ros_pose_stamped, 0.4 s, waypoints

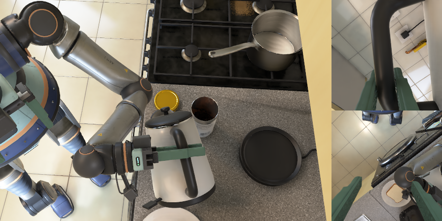R 343 64 454, 0 0 -100, 0 100 0, 80. L 513 313 288, 56 83 -3, -45 27 -85, 23. Camera 635 120 944, -33 28 -90, 66 75 -1
right_pose: {position: {x: 0.3426, y: 0.0637, z: 0.4539}, orientation: {x: 0.000, y: -1.000, z: -0.001, w: 0.000}}
right_gripper: {position: 0.0800}
left_pose: {position: {x: 0.5129, y: 0.3126, z: 0.2875}, orientation: {x: -0.602, y: 0.391, z: -0.016, w: 0.696}}
left_gripper: {position: 0.0228}

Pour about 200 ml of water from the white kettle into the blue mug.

right_pose: {position: {x: 0.3416, y: 0.0633, z: 0.4542}, orientation: {x: 0.000, y: -1.000, z: -0.001, w: -0.001}}
left_pose: {position: {x: 0.5093, y: 0.3108, z: 0.2907}, orientation: {x: -0.610, y: 0.378, z: -0.027, w: 0.695}}
left_gripper: {position: 0.0012}
